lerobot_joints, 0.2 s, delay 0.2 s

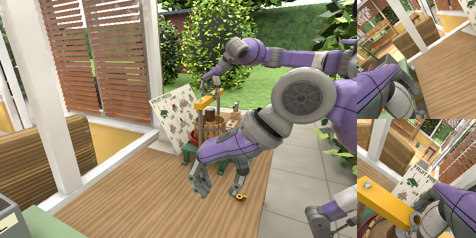R joints 122 40 -79 98 58 -89 69, 610 -163 290, -1 -1 -100, 97 -25 -1, 29, tips 18 24 125, 24 68 125, 11 68 125, -10 43 56. L joints 105 79 -65 98 83 -63 9, 540 398 262, 0 0 -100, -98 18 0, 32, tips 15 -23 124, 21 -70 125, 4 -70 125, -13 -71 122. Torso joints 375. Base. Camera 533 717 529, 23 -90 -37, -97 -24 -4
{"right_j1.pos": 121.9, "right_j2.pos": 40.5, "right_j3.pos": -79.5, "right_j4.pos": 97.8, "right_j5.pos": 58.0, "right_j6.pos": -89.2, "right_j7.pos": 69.0, "right_grip.pos": 30, "right_thumb_x.pos": 17.7, "right_thumb_y.pos": 23.9, "right_thumb_z.pos": 124.6, "right_index_x.pos": 24.1, "right_index_y.pos": 68.2, "right_index_z.pos": 125.4, "right_middle_x.pos": 10.7, "right_middle_y.pos": 68.1, "right_middle_z.pos": 125.4, "right_ring_x.pos": -9.9, "right_ring_y.pos": 43.0, "right_ring_z.pos": 55.7, "left_j1.pos": 105.1, "left_j2.pos": 79.1, "left_j3.pos": -65.0, "left_j4.pos": 98.4, "left_j5.pos": 83.1, "left_j6.pos": -63.4, "left_j7.pos": 9.1, "left_grip.pos": 34, "left_thumb_x.pos": 14.8, "left_thumb_y.pos": -23.0, "left_thumb_z.pos": 124.2, "left_index_x.pos": 20.6, "left_index_y.pos": -70.4, "left_index_z.pos": 125.3, "left_middle_x.pos": 3.8, "left_middle_y.pos": -70.2, "left_middle_z.pos": 125.1, "left_ring_x.pos": -12.7, "left_ring_y.pos": -70.9, "left_ring_z.pos": 121.6, "t1.pos": 374.9, "forward.pos": 0.0, "left.pos": 0.0, "turn_left.pos": 0.0}

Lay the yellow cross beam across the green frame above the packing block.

{"right_j1.pos": 121.1, "right_j2.pos": 40.5, "right_j3.pos": -79.6, "right_j4.pos": 98.3, "right_j5.pos": 57.3, "right_j6.pos": -88.9, "right_j7.pos": 69.5, "right_grip.pos": 15, "right_thumb_x.pos": 23.7, "right_thumb_y.pos": 69.9, "right_thumb_z.pos": 102.6, "right_index_x.pos": 22.1, "right_index_y.pos": 47.2, "right_index_z.pos": 118.4, "right_middle_x.pos": 4.9, "right_middle_y.pos": 41.7, "right_middle_z.pos": 112.5, "right_ring_x.pos": -9.9, "right_ring_y.pos": 42.6, "right_ring_z.pos": 56.0, "left_j1.pos": 105.1, "left_j2.pos": 79.2, "left_j3.pos": -65.0, "left_j4.pos": 98.5, "left_j5.pos": 83.1, "left_j6.pos": -63.4, "left_j7.pos": 9.1, "left_grip.pos": 34, "left_thumb_x.pos": 14.9, "left_thumb_y.pos": -23.3, "left_thumb_z.pos": 124.2, "left_index_x.pos": 20.5, "left_index_y.pos": -70.3, "left_index_z.pos": 125.3, "left_middle_x.pos": 3.0, "left_middle_y.pos": -69.9, "left_middle_z.pos": 125.2, "left_ring_x.pos": -12.4, "left_ring_y.pos": -71.6, "left_ring_z.pos": 121.7, "t1.pos": 375.0, "forward.pos": 0.3, "left.pos": 0.1, "turn_left.pos": 0.0}
